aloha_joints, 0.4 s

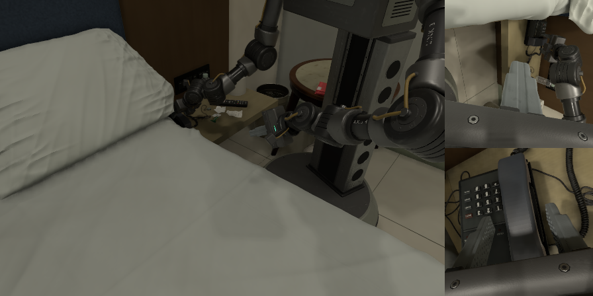R joints 2 7 -3 67 50 -47 -137, 409 -489 75, 18 -61 -77, -98 -16 -10, 60. L joints 50 36 -118 115 16 -25 -55, 351 26 259, 30 -77 -56, 2 -58 81, 0. Torso joints 648. Camera 807 685 797, -37 -71 -60, -88 47 -1
[0.873, 0.632, -2.063, 2.004, 0.277, -0.435, -0.963, 0.00, 0.040, 0.117, -0.060, 1.169, 0.870, -0.822, -2.400, 0.55, 0.648]

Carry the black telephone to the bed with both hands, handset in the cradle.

[0.873, 0.632, -2.063, 2.003, 0.277, -0.434, -0.964, 0.00, 0.055, 0.121, -0.039, 1.109, 0.810, -0.788, -2.353, 0.55, 0.648]
